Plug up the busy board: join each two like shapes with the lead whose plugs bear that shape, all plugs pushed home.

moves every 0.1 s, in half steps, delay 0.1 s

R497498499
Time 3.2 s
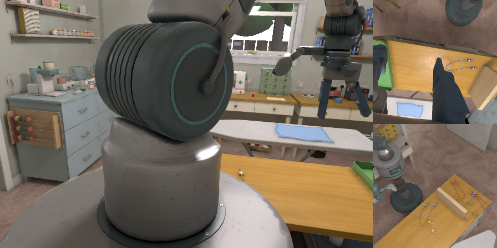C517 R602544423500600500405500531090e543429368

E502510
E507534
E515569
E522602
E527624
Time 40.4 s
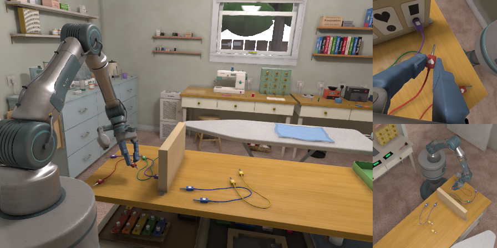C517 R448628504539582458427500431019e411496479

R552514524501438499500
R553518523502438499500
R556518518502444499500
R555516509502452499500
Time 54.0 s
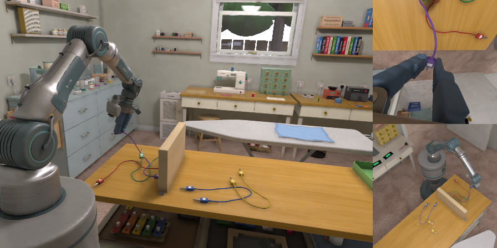C517 R420606550473596489453476415019e416495478

R527480472487558475500
R528486471489558476500
R529490470491558476500
R529492470493558475500
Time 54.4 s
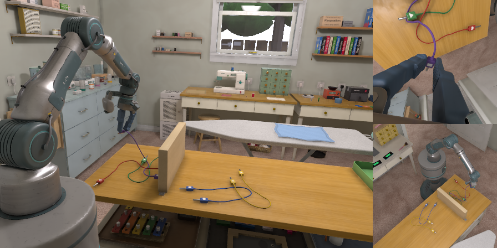C517 R426603544485598489420481443019e414490473

R528494471494560474500
R528496470496560475500
R530500470499560476500
R532500470501560477500
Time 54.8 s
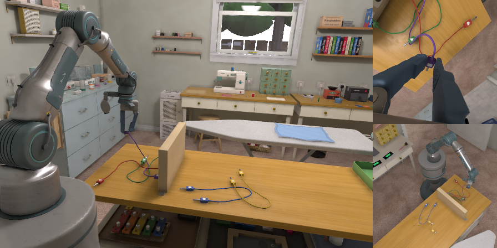C517 R432603539498599490402496482019e413486468

R532500470503560476500
R531502468504560476500
R531504469505558476500
R532506469507558477500
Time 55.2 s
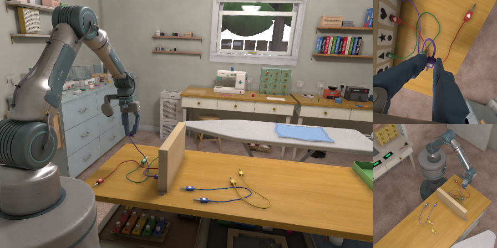C517 R439604533510599491403512523019e412483465

R532506469511560477500
R532506470513560476500
R532506471514558478500
R533508470514558477500
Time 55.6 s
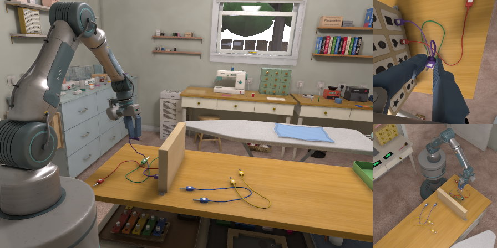C517 R446606527522597492424522561019e412481463

R535508470517558477500
R535508470519558476500
R535508472522556477500
R537508472523556477500
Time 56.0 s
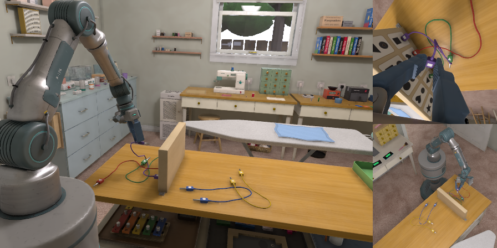C517 R453609522534594493458522588019e412480461

R538508473524556477500
R542508474525554478500
R540510479525548480500
R536508481523542484500
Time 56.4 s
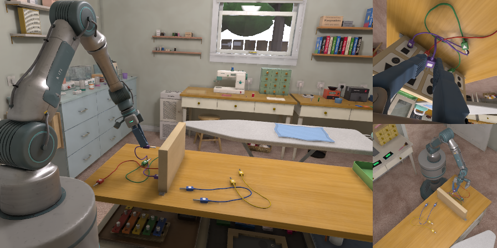C517 R462611517545589494495509599019e413481462

R532508485517530488500
R528504488512520492500
R520504493506510496500
R510500495
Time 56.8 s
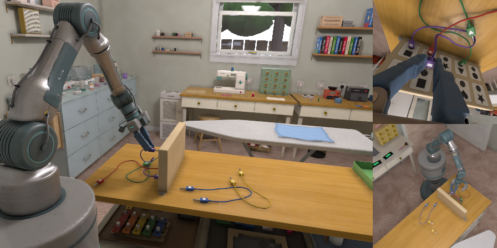C517 R468613515550587494512500599019e416482462

R502498496
hold
hold
R500498498
hold
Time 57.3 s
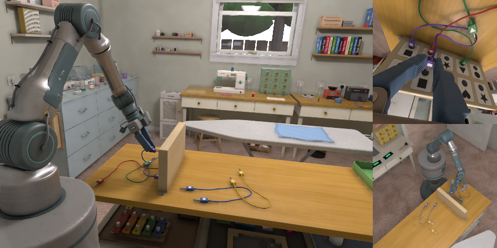C517 R468613515550586494512500599019e416482462

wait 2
R505498495500502498500
R511498495500504498500
R515498494
R513496494500502500500
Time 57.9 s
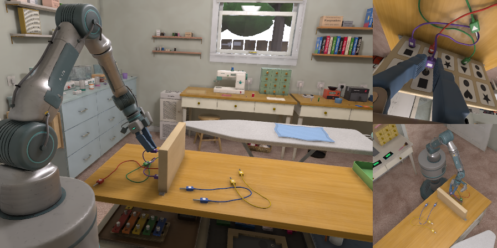C517 R470613514550586493514500599019e417482463

R513496494
R514498496
R518498496502502500500
R522498495502504500500
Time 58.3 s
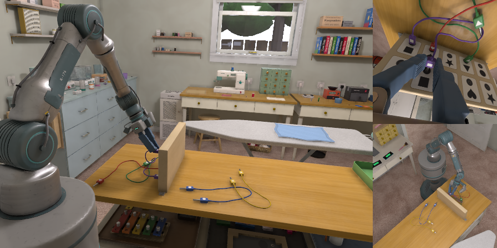C517 R473613514550586493514500599019e419483463

R525498492
R527498492500500498500
R527498491
R525498492
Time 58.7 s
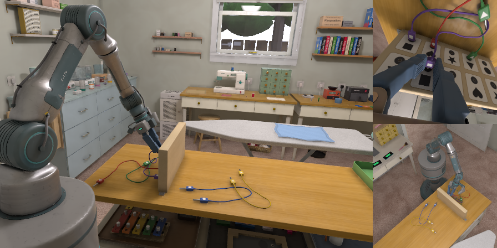C517 R477613513550586493515500599019e421483462

R525498492499500496500
R519498493
R513500494
hold
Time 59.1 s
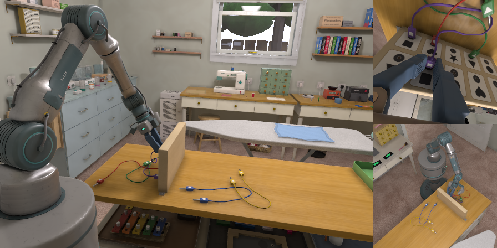C517 R479613513550586493515499599019e422483462

hold
R508498497
R502498498500500498500
R498498498
R495498497
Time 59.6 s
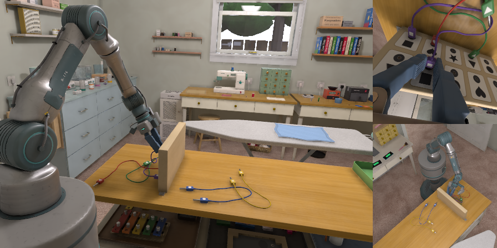C517 R479613513550586493515499599019e422483462

R495498497
hold
hold
R495498497498502500510
R495496497498502500509
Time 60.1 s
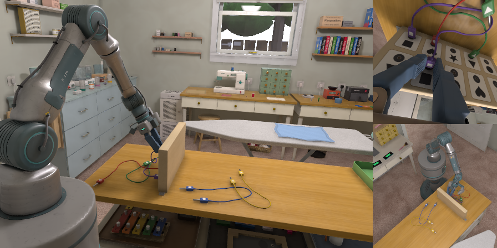C517 R479613513550586493515499599019e421483462

hold
hold
R496496499
R494492503
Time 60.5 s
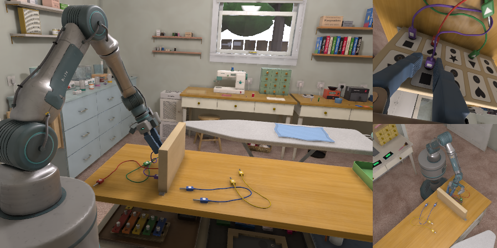C517 R479613513550586492516500599028e421483462

R488480504
R483462505502498500500
R469442511502488498500
R457424521500476498500
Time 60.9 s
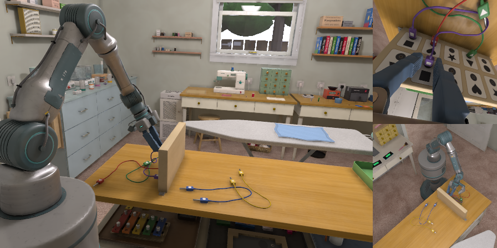C517 R476608514550586493515500599028e418480459

R447424537499460496500
R446440552500448496500
R448468560500440494500
R451496566501438494500
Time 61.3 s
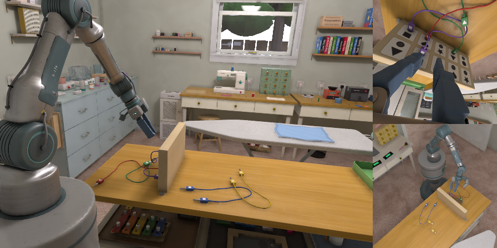C517 R466595523553585508485500599028e410474452

R456528562503438495500
R462560559503442497500
R469586545503450499500
R477598531503462499500
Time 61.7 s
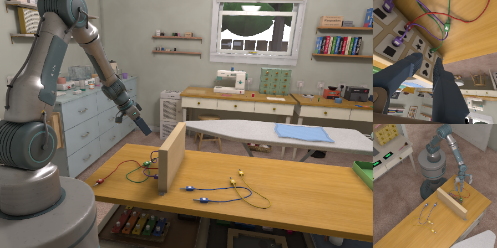C517 R458603536548583530446501584028e411478458

R485598514503476500500
R492592504503486500500
R496578502502492501500
R499560499
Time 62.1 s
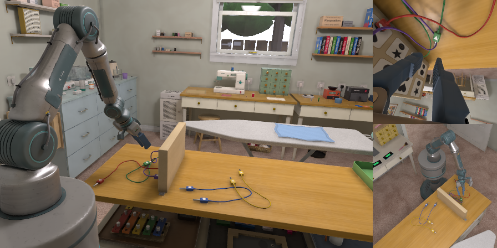C517 R455622539543582538433500574028e415487470

R499538499500498500500
R500520497
hold
R500500497
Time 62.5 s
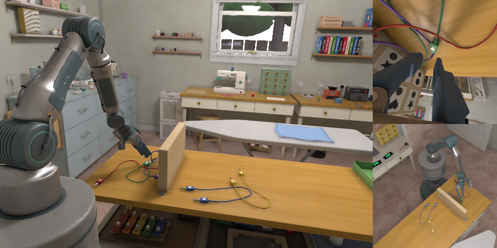C517 R455630539542582539432500573028e416491474

R499498499
hold
hold
hold
R499498499507500493500
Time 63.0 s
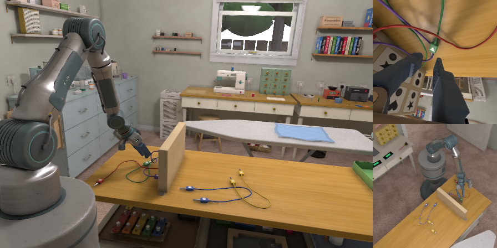C517 R455630539542582539432500573028e416491474

R499502501512500487500
R496512502514500485500
R497522500510500490500
R497532500505500494500
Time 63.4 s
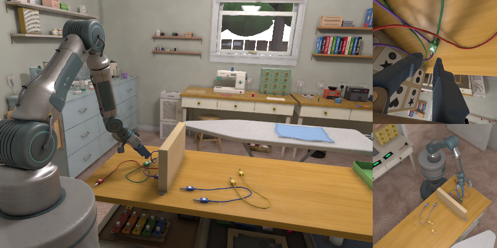C517 R455632540548576544432500574028e415495478

R499540499
R499538499
R500528497
R501516496
